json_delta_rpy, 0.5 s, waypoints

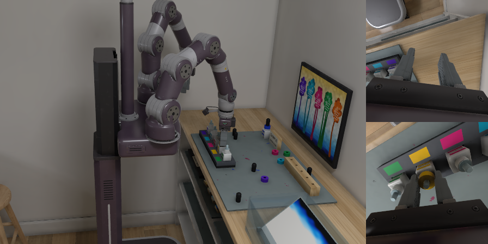R 362 5 87, 0 0 -100, 25 97 0, 31. L 256 387 204, 0 0 -100, 45 89 0, 46. Base. Camera -152 -1610 898, 18 90 -40, 98 -18 4

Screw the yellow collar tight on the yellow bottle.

{"right": {"position": {"x": 0.2, "y": -0.1, "z": 0.3}, "rotation": {"roll": 0.0, "pitch": 0.1, "yaw": -2.6}, "grip": 0.44}, "left": {"position": {"x": 0.0, "y": -0.2, "z": 0.1}}}
